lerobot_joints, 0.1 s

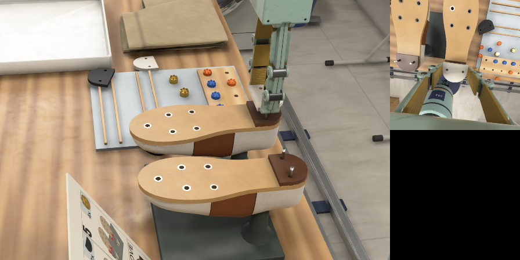R joints 13 4 129 0 46 -13, 483 -105 1086, 0 0 -100, -1 -100 0, 71. Torso joints 45. Base. Camera 818 810 1737, -17 -77 -62, -98 18 5
{"j1.pos": 13.0, "j2.pos": 4.4, "j3.pos": 129.4, "j4.pos": 0.0, "j5.pos": 46.2, "j6.pos": -12.6, "grip.pos": 40, "t1.pos": 44.7, "forward.pos": 0.0, "left.pos": 0.0, "turn_left.pos": 0.0}

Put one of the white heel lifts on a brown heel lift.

{"j1.pos": 13.0, "j2.pos": 4.7, "j3.pos": 129.8, "j4.pos": 0.0, "j5.pos": 45.5, "j6.pos": -12.6, "grip.pos": 34, "t1.pos": 44.6, "forward.pos": 0.0, "left.pos": 0.1, "turn_left.pos": 0.0}
